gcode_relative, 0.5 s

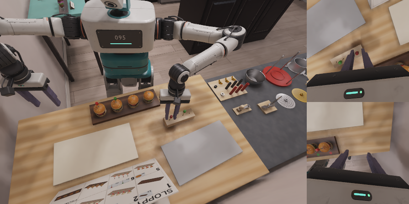R 400 -320 168, 0 0 -100, 0 -100 0, 74. L 443 234 79, 20 0 -98, -1 -100 0, 29. Base. Camera 774 89 736, -54 8 -84, 7 100 5

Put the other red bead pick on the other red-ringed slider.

T2 G91 G1 X0.2 Y0.2 Z-1.3 A0.0 B0.0 C0.0 S10.2
